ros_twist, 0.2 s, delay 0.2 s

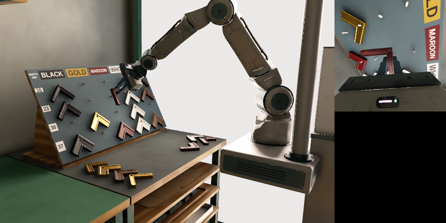R 704 157 253, 77 4 -63, 63 -20 75, 15. Camera -277 1203 449, 55 -81 -20, -82 -57 1

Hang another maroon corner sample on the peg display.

twist: {linear: {x: 0.067, y: -0.052, z: 0.033}, angular: {x: 0.68, y: -0.28, z: -0.42}}
gripper: {position: 0.000}
